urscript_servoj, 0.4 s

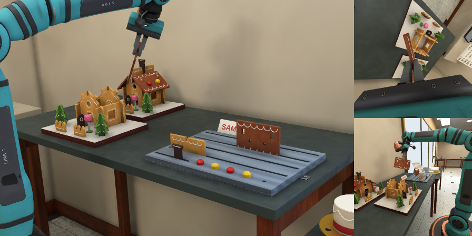R joints -2 -7 91 27 101 -47, 546 121 284, -12 44 -89, -78 51 36, 7. Camera -232 -1210 474, 55 79 -27, 81 -58 -4
servoj([-0.0422, -0.1282, 1.5886, 0.4753, 1.7651, -0.8238])
rq_move(240)

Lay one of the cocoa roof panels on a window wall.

servoj([-0.1401, -0.1679, 1.6841, 0.6457, 1.6787, -0.4523])
rq_move(237)
